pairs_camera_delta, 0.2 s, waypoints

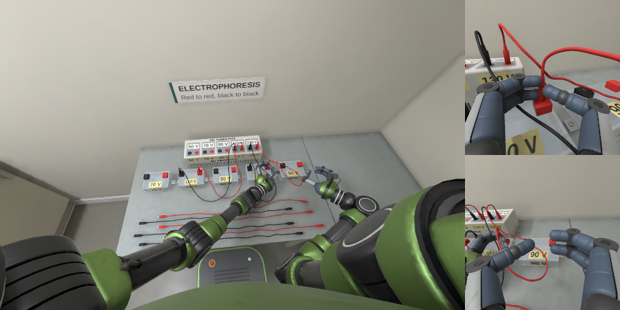R 361 65 789, -18 -62 76, 98 -16 10, 21, tips 0 -20 130, 12 18 130, -12 18 131. L 191 44 923, 25 -83 50, 96 25 -7, 2, tips 0 9 126, 12 -10 130, -12 -11 130. Base. Camera 1707, 0 -55 -84

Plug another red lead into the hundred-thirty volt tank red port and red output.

R: position x=+0 y=+0 z=+0 grip=+1 thumb thumb_x=+0 thumb_y=+0 thumb_z=+0 index index_x=+0 index_y=+1 index_z=+0 middle middle_x=+0 middle_y=+0 middle_z=+0 | L: position x=-1 y=+2 z=+3 rotation rx=-0.2 ry=-0.1 rz=+0.0 grip=+12 thumb thumb_x=+0 thumb_y=+9 thumb_z=+4 index index_x=+0 index_y=-7 index_z=+1 middle middle_x=+0 middle_y=-6 middle_z=+0 | base forward=+0 left=+0 turn_left=+0.0
